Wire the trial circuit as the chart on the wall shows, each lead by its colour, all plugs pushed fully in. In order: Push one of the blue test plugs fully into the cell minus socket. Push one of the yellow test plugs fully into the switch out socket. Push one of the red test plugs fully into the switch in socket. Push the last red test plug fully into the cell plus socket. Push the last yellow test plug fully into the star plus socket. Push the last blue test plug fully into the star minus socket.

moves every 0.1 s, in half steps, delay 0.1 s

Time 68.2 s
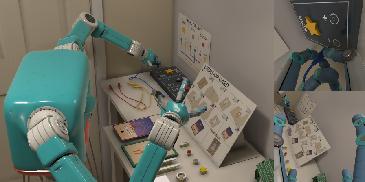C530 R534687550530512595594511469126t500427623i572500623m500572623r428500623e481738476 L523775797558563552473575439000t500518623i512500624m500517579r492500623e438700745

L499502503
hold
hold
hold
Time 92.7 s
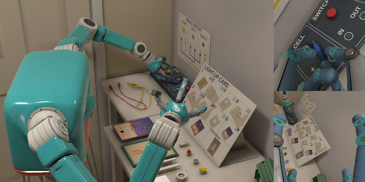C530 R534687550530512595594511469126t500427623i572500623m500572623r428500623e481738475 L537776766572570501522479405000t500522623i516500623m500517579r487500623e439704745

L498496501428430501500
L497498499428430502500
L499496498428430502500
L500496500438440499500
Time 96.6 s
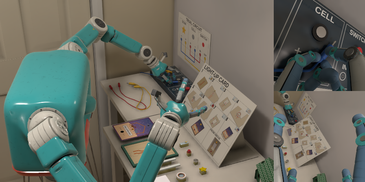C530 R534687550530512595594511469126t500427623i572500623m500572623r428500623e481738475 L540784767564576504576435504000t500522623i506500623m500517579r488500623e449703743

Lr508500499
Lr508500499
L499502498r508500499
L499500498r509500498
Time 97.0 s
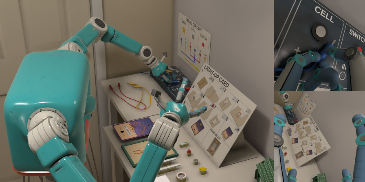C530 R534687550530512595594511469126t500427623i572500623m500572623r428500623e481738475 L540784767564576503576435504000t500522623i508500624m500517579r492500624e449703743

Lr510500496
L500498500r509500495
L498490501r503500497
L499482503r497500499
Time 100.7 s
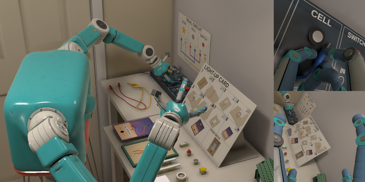C530 R534687550530512595594511469126t500427623i572500623m500572623r428500623e481738475 L542784768564577503577436503000t500520623i515500623m500517579r486500623e451705742

Lr503500500
Lr503500500
Lr503500499
Lr504500499
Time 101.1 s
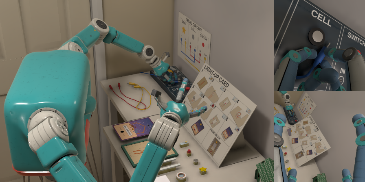C530 R534687550530512595594511469126t500427623i572500623m500572623r428500623e481738475 L542784768564577503577436503000t500520623i515500623m500517579r489500624e451705742

Lr504500499
Lr504500499
Lr504500498
Lr505500497
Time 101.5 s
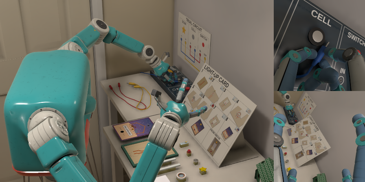C530 R534687550530512595594511469126t500427623i572500623m500572623r428500623e481738475 L542784768564577503577436503000t500520623i515500623m500517579r492500623e451705742

L499498498r505500497
L499494498r505500497
L496486497
L495474498r504500498
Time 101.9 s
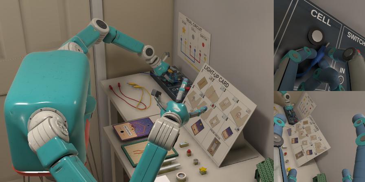C530 R534687550530512595594511469126t500427623i572500623m500572623r428500623e481738475 L542784767564577502577436503000t500520623i516500624m500517579r494500621e451704742

L491462496r503500499
L490456494
L492462493i498500500r503500500
L493472495
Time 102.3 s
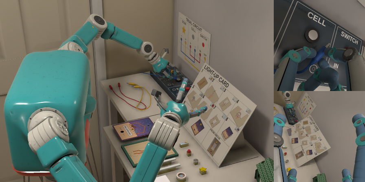C530 R534687550530512595594511469126t500427623i572500623m500572623r428500623e481738475 L540777766564577502577436503000t500520623i516500624m500517579r495500622e448698743

L496484497i498500500r503500499
hold
hold
hold
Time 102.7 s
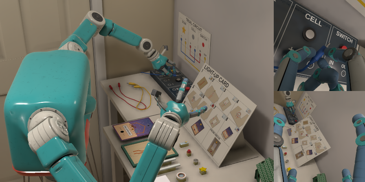C530 R534687550530512595594511469126t500427623i572500623m500572623r428500623e481738475 L540774766564577502577436503000t500520623i517500625m500517579r496500622e447696743

hold
L498506501
L498516501
L500526500
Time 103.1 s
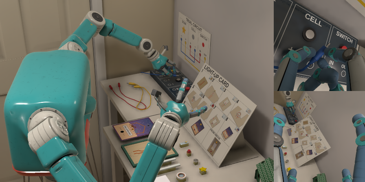C530 R534687550530512595594511469126t500427623i572500623m500572623r428500623e481738475 L540776766564577502577436503000t500520623i517500625m500517579r496500622e448698743

L500530500
L497530499
L497522499
L499512498
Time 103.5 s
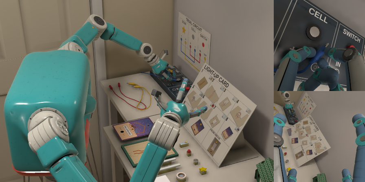C530 R534687550530512595594511469126t500427623i572500623m500572623r428500623e481738475 L540782766564577502577436503000t500520623i517500625m500517579r496500622e449702743

L500506500
hold
hold
hold
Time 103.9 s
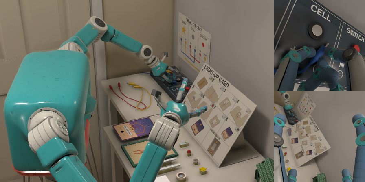C530 R534687550530512595594511469126t500427623i572500623m500572623r428500623e481738475 L540784766564577502577436503000t500520623i517500625m500517579r496500622e449703743

Li503500500r497500500
hold
hold
Li501500499r497500500
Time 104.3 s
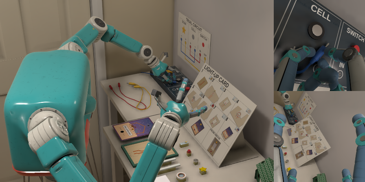C530 R534687550530512595594511469126t500427623i572500623m500572623r428500623e481738475 L540784766564577502577436503000t500520623i519500625m500517579r494500622e449703743

Li499500499
Li498500499r497500500
Li497500499
Lr497500500
Lr497500500
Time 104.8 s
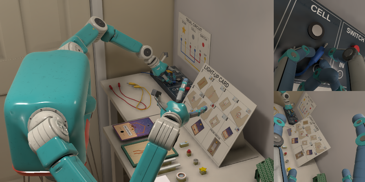C530 R534687550530512595594511469126t500427623i572500623m500572623r428500623e481738475 L540784766564577502577436503000t500520623i518500624m500517579r490500622e449703743

Lr497500501
Lr496500501
Lr496500501
L498498501r496500501
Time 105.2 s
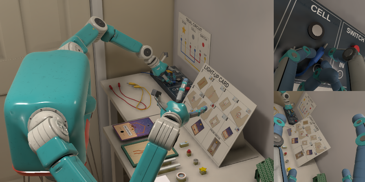C530 R534687550530512595594511469126t500427623i572500623m500572623r428500623e481738475 L540784766564577502577436503000t500520623i517500624m500517579r486500622e449703743

L496500502500506500500
L496500505499512498500
L495500507499514498500
L495500507499512498500
